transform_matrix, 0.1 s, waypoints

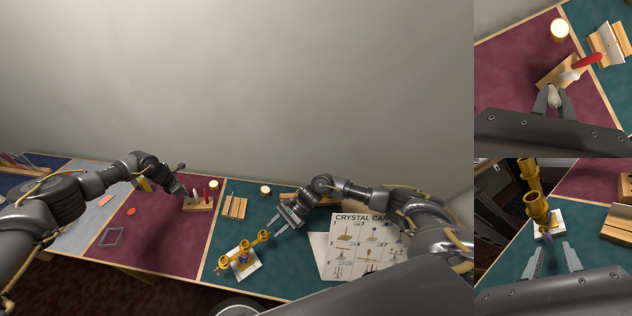R 373 -244 934, -20 75 -63, 97 25 -1, 38. L 647 116 956, 15 -31 -94, -90 -44 0, 18. Base. Camera 132 -21 1618, 71 -18 -68, -25 -97 0
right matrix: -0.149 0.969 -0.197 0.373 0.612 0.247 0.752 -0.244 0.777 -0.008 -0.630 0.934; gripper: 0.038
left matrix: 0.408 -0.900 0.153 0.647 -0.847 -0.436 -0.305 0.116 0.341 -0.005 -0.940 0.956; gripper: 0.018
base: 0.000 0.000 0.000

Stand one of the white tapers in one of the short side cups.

right matrix: -0.039 0.993 -0.110 0.392 0.654 0.109 0.749 -0.261 0.756 -0.042 -0.654 0.956
left matrix: 0.409 -0.899 0.155 0.621 -0.840 -0.438 -0.322 0.110 0.357 0.002 -0.934 0.985; gripper: 0.012
